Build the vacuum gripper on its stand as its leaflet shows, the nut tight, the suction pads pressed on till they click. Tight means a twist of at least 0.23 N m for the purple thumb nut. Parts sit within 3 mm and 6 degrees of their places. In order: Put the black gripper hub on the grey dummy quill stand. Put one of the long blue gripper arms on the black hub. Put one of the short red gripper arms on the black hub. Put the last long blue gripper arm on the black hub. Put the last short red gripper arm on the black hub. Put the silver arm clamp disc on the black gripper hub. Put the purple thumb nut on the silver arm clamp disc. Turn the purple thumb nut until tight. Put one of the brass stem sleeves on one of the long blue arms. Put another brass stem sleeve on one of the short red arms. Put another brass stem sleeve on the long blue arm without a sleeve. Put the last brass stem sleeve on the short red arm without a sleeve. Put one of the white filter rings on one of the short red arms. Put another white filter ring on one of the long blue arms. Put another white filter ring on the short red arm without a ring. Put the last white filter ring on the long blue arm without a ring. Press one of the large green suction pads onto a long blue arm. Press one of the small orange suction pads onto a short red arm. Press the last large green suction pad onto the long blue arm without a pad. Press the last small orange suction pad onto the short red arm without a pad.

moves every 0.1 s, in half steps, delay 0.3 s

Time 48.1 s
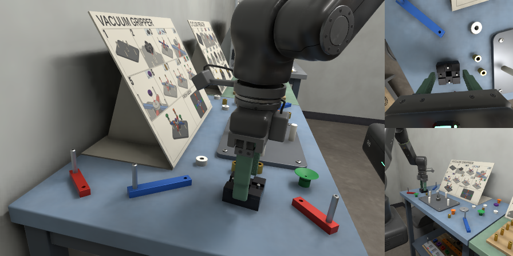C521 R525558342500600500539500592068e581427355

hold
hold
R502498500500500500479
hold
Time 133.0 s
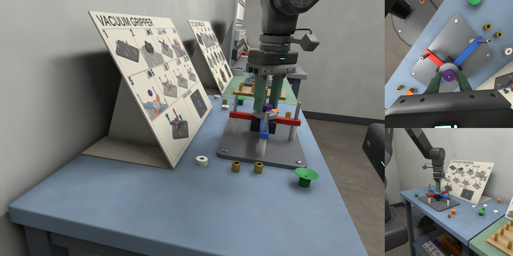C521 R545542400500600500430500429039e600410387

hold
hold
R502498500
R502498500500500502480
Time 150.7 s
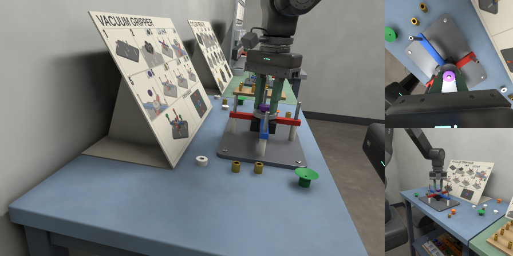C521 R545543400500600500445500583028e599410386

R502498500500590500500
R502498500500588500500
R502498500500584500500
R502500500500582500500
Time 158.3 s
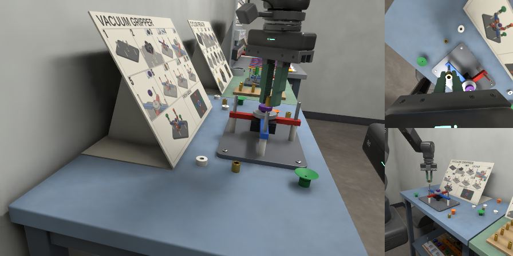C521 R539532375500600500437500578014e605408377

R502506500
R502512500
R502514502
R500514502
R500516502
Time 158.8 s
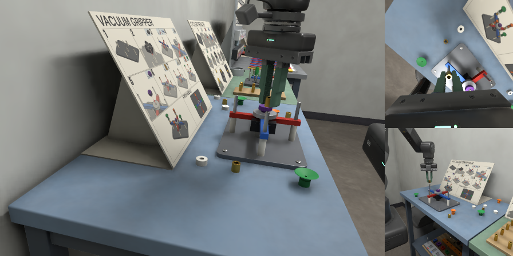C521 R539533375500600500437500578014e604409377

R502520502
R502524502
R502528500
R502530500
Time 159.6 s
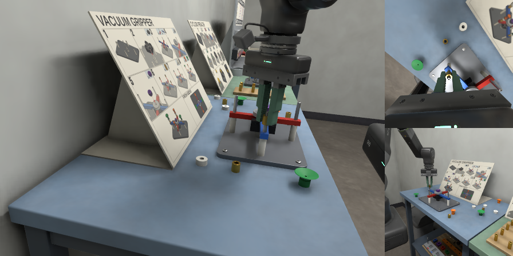C521 R539543375500600500437500578014e597412375

hold
hold
hold
R502500500500500500514
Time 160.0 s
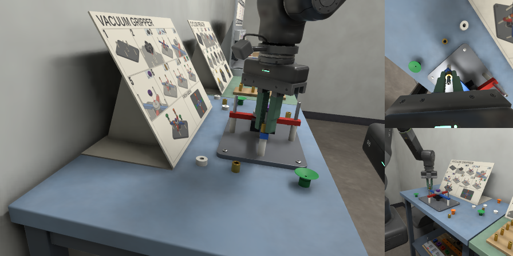C521 R539545375500600500437500578014e595413375

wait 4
R502500502
R502494502
R502484502
R500464502
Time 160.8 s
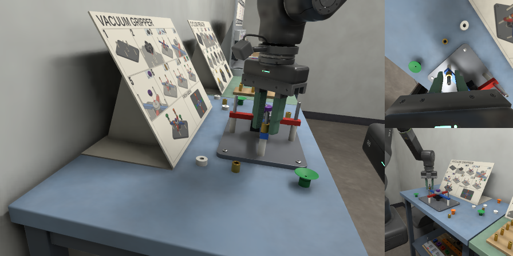C521 R539545375500600500437500578028e595413375

R500442500
R489442488
R469468470
R452508457500500500500
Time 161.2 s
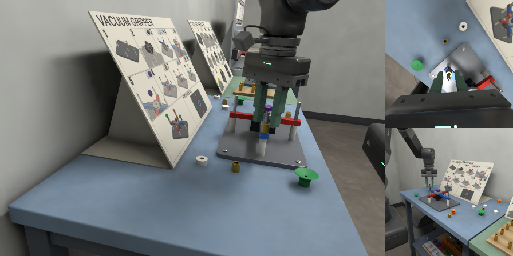C521 R539538375500600500437500578028e601410376

R449546454
R458564460
R469564470
R479554480
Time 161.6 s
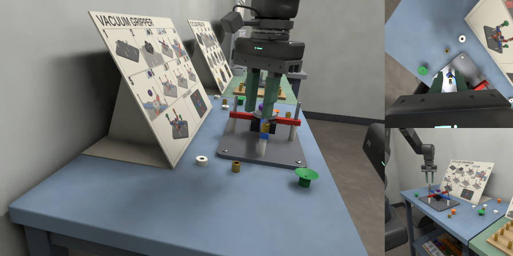C521 R530539367500600500437500578028e595413372

R487544487
R494532493
R498520498
R500510502
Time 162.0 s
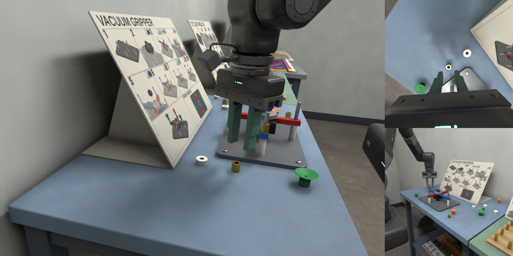C521 R525550362500600500437500578028e586420367

hold
R502500502
hold
hold
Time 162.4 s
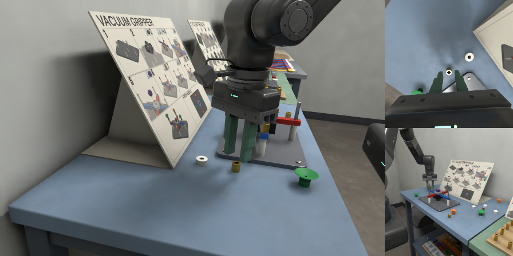C521 R524554362500600500437500578028e582423366

R502506502
R505514503
R505522503
R502526502
R502522500
R502512502
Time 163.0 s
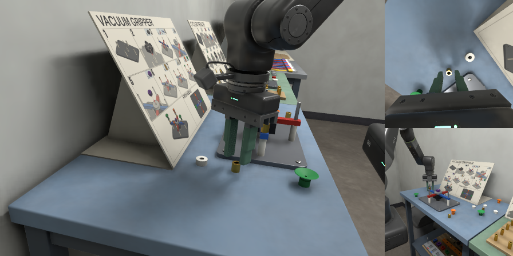C521 R525556362500600500437500578028e580424365

R502504502
hold
hold
R502498502500500500480
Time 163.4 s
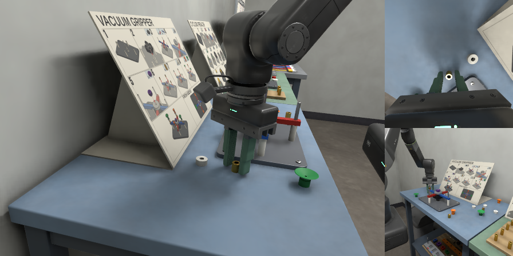C521 R525560362500600500437500578028e578426364

hold
hold
hold
hold
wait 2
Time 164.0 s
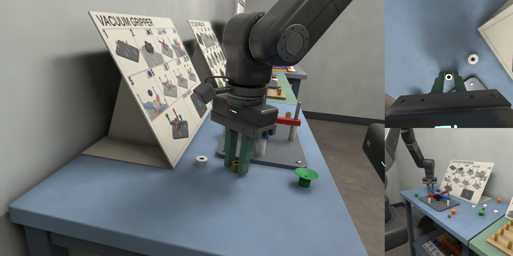C521 R525561362500600500437500578015e578426364

R502488502
R502476508
R505460530
R507448552
R510438572
R508434584
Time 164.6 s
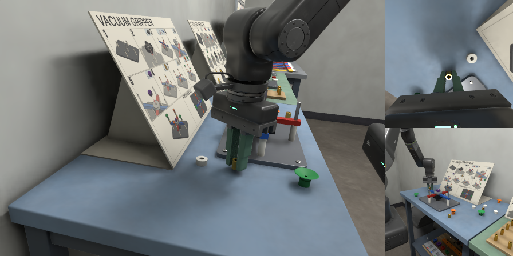C521 R524557363500600500437500578015e580423367

R510434590
R509438588
R510444582
R509450576
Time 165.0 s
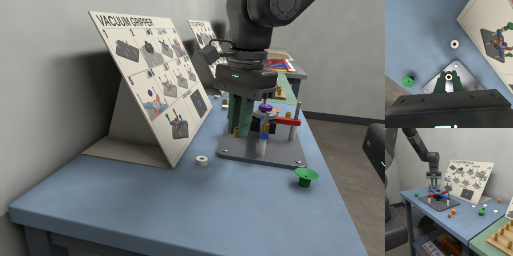C521 R526544378500600499437500578015e589416377

R507460568
R507470558
R506486546
R506498536
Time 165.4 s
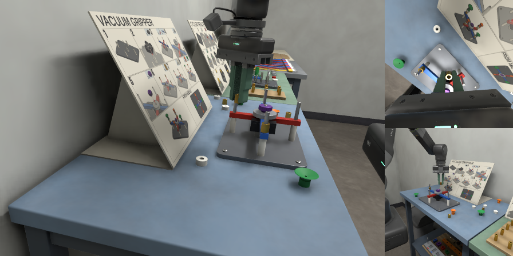C521 R528534394500600499437500578015e595412384

R502508520
R502510508
hold
hold
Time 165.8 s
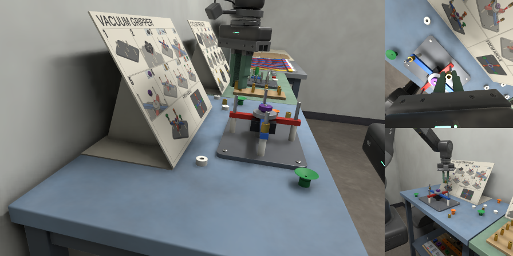C521 R529531405500600500437500578015e596411389

hold
R503504497
R503512497
R502514498
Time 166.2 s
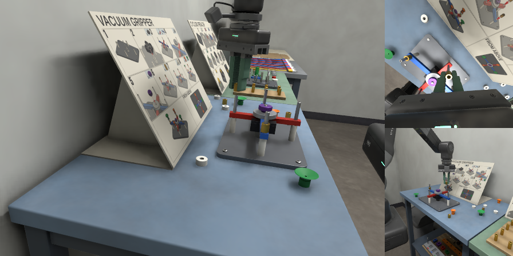C521 R529532405500600500437500578015e596412389

R500512500
R502514500
R502520502
R502526502
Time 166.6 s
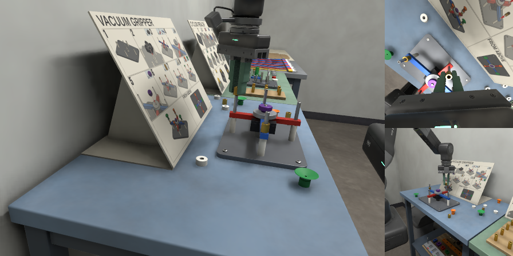C521 R529535405500600500437500578015e594413388

R502528500
R502528500
R502528500
R502520500
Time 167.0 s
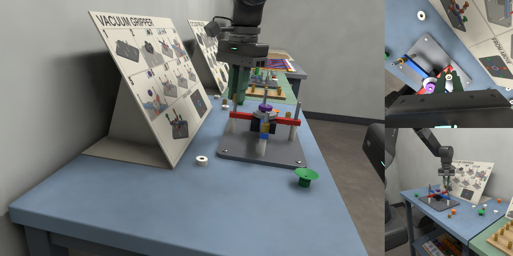C521 R529540405500600500437500578015e590414388

R502512500
hold
hold
R502500502500500500514
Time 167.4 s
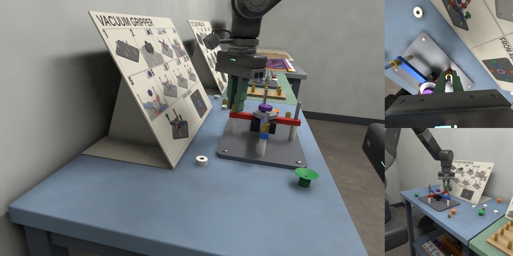C521 R529545405500600500437500578015e587416388

R502500502500500500513
hold
R502500500
R502496500
R502488500
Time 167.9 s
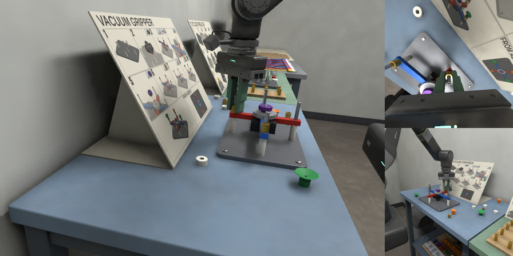C521 R529545405500600500437500578029e587416388

R502474500
R502452502
R503434505
R505428532
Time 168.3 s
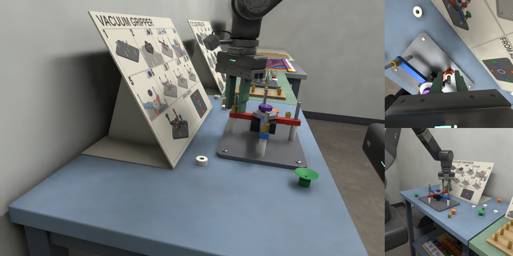C521 R529544405500600500437500578028e588416388

R505438560
R505468587
R506500599
R505522603500500500500
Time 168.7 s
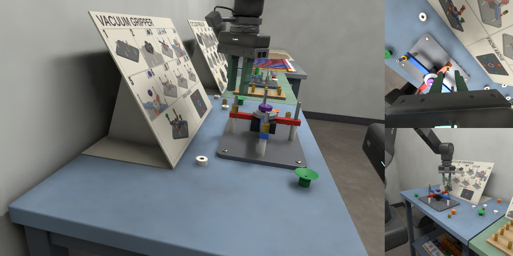C521 R529532407500600500437500578028e596412389

R505530603
R506534601
R506538599
R505542597
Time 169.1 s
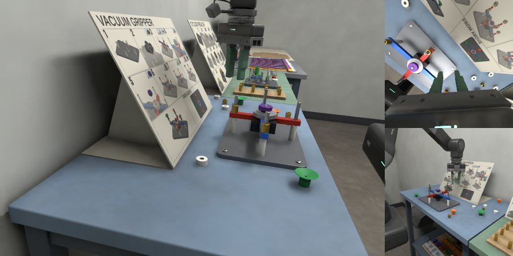C521 R530531430500600499437501578028e593414401

R505544595
R506544591
R507542585
R506538572
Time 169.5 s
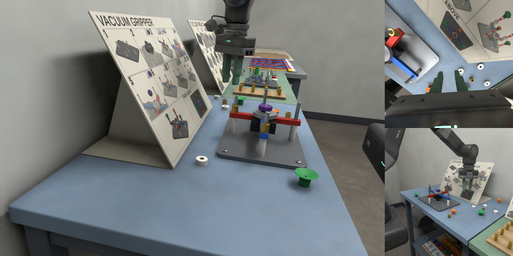C521 R531540451500600499437501578028e586420413

R503534561
R503528549
R502522536
R502516520
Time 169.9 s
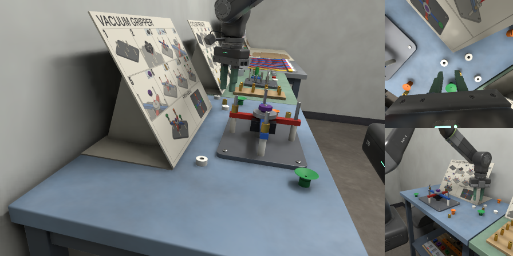C521 R532549468500600499437501578028e581427423

R501512506
R502506500
hold
hold
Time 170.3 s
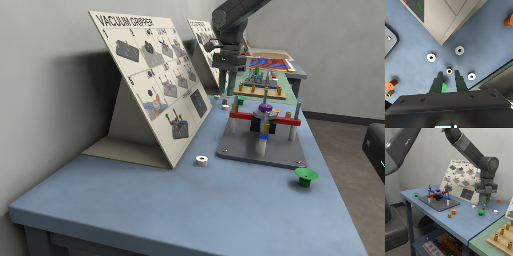C521 R532554475500600499437500578028e579431427

hold
hold
R501498496
hold
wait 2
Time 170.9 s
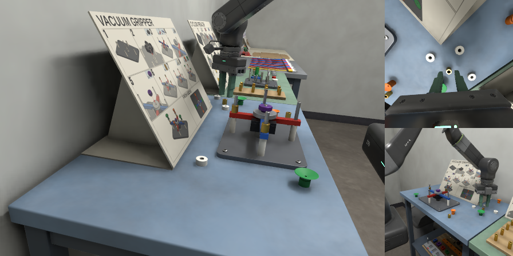C521 R532554475500600500437500578028e579431428

R500506500
R500514500
R500522500
R502526498
R502522498
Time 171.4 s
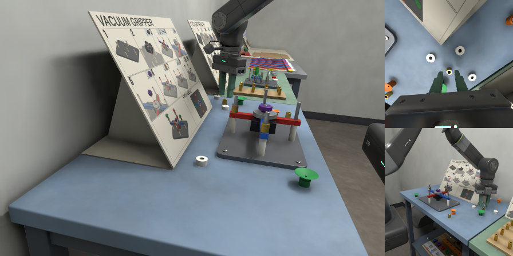C521 R532555475500600500437500578028e578432428

R502514498
hold
hold
hold
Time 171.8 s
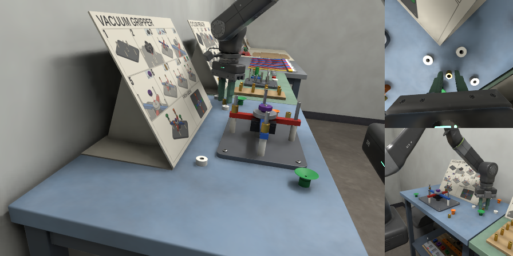C521 R532560475500600500437500578028e576434429

R502498500500500500481
hold
hold
hold
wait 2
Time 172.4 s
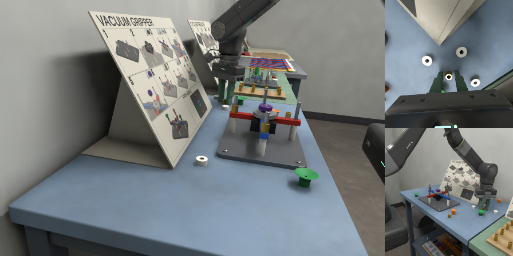C521 R532561475500600500437500578025e576434429

R502494498
R502482498500500500495
R505466487
R512452471
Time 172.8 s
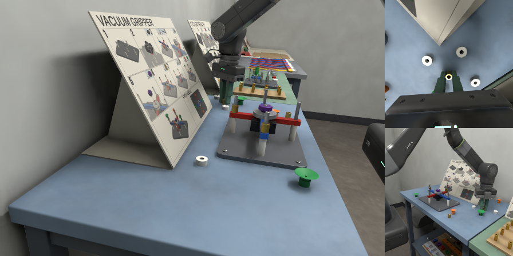C521 R532561475500600500437500578014e576434429

R521442448
R529438428
R535440416
R538444412
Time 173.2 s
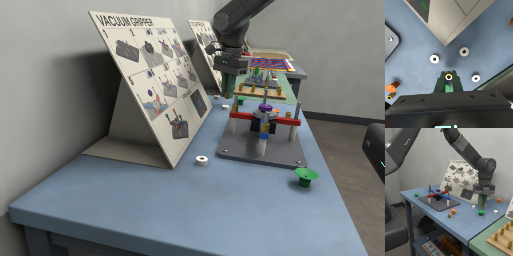C521 R534551469500600500437500578014e581427423

R538448412
R538452412
R537456416
R534462421
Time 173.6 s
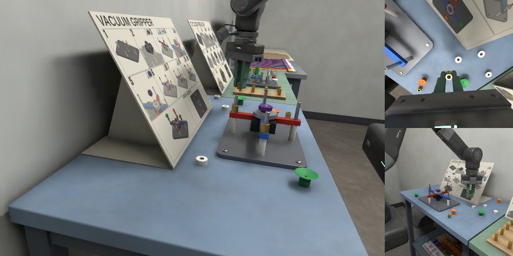C521 R541539451500600500437500578014e593415410

R529470430
R525478439
R522488450
R516500462
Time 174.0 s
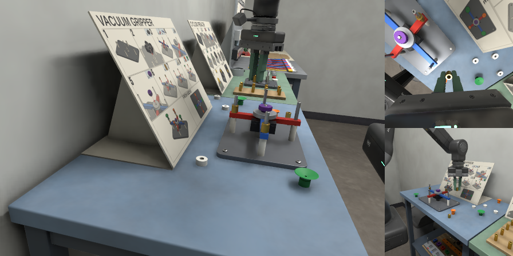C521 R548531434500600500437500578014e605408400

R511508477
R506510490
R502508498
R500504500
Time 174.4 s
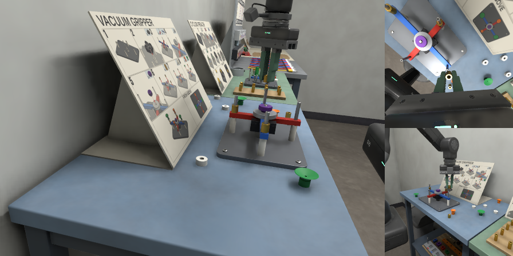C521 R551531426500600500437500578014e609406396

hold
hold
hold
hold
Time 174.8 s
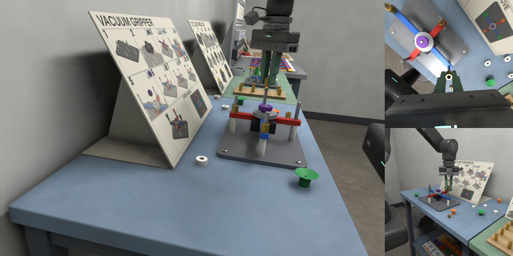C521 R552532426500600500437500578014e609407396

hold
R502500500
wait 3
R500506500
R500512500
R502514500
R502512500
R502516500
R502520500
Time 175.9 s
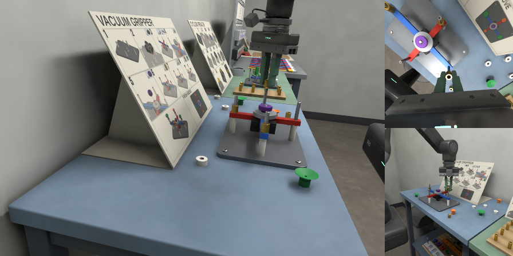C521 R551534426500600500437500578014e607407397

R502526500
R502528500
R502530500
R502526500
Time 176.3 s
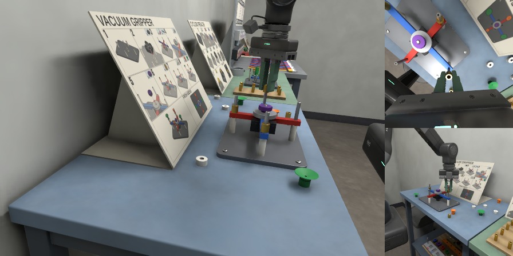C521 R552537426500600500437500578014e605408397

R502520500
R500512500
hold
hold
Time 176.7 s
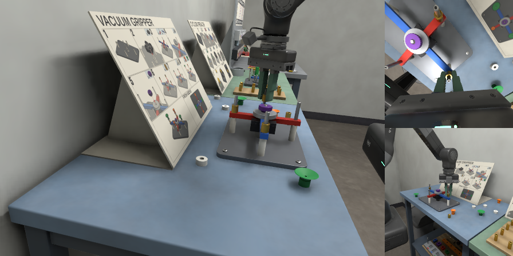C521 R552544426500600500437500578014e599411399

R502502500500500500514
hold
hold
hold
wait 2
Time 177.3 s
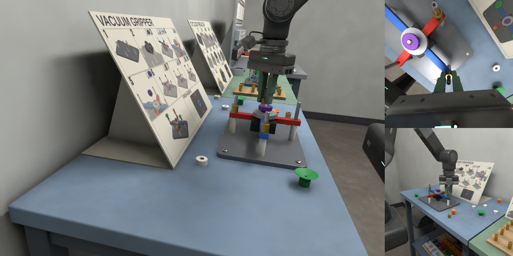C521 R552545426500600500437500578014e598411399

R502496500
R502488500
R504476501
R514462509
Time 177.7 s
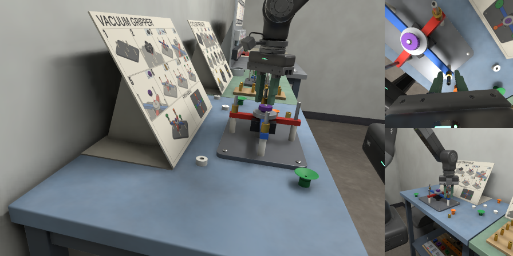C521 R552545426500600500437500578028e598411399

R527456521
R552482540
R569514554
R572536556
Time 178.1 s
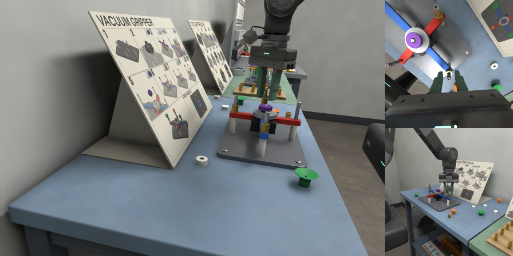C521 R553541427500600500437500578028e602409398

R565544551502500500500
R555544543
R547540535
R537534527
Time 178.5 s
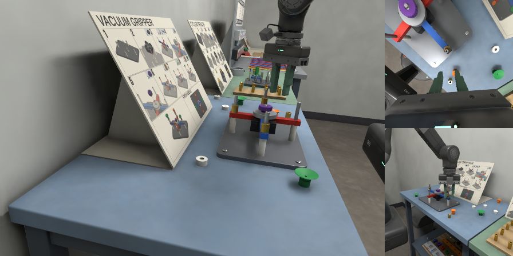C521 R567543438500600499437500578028e606409405

R527530519
R514522509
R505514503
hold
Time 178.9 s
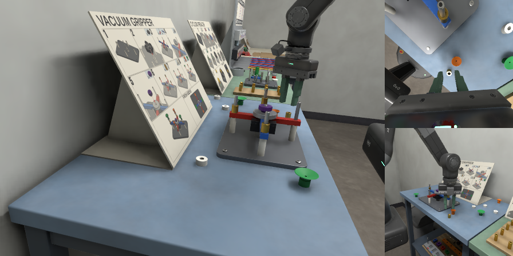C521 R576551445500600500437500578028e603411412

R502500500
hold
hold
R500508498
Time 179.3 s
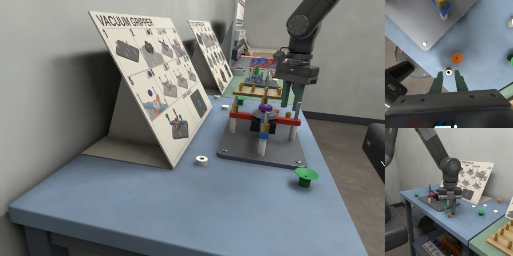C521 R577554446500600500437500578028e601412413

R500516498
R502524500
R502526500
R502522500
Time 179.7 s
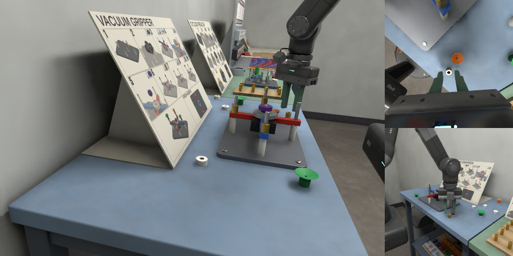C521 R577555446500600500437500578028e600413413

R500514498
hold
hold
hold
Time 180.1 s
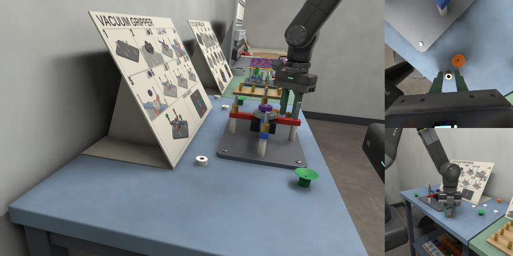C521 R577560446500600500437500578028e596416416

R502500500500500500480
hold
hold
hold
hold
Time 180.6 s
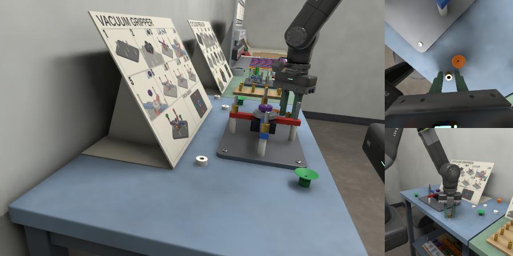C521 R577561446500600500437500578027e595416416

hold
R502492500
R502482500500500502504
R501464496
R500442492500500500500
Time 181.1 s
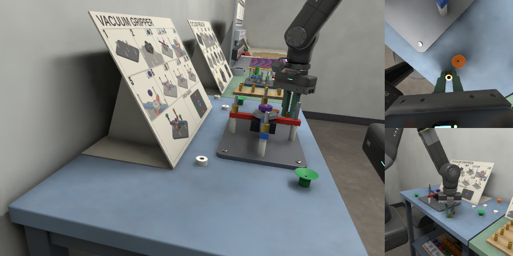C521 R577561446500600500437500578014e595416416

R493430471
R485432440
R477444415
R475454405
